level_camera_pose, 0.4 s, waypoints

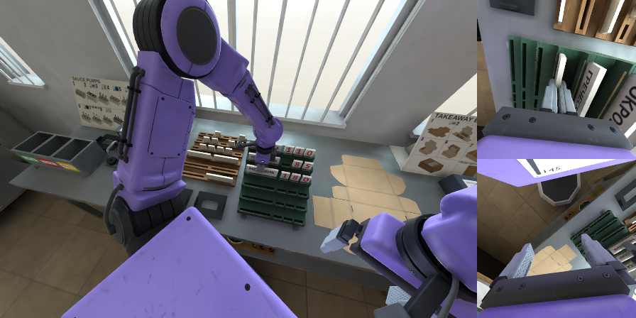R 197 313 24, 0 100 0, -73 0 68, 94. L 91 538 384, 0 100 0, 22 0 98, 7. Base. Head 43 51. Camera 694, 0 78 63, 100 0 0
R549578256500600500427500568094 L523634346500600500522500598007 B500500500 E500500

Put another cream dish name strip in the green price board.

L523636346500600500522500598000
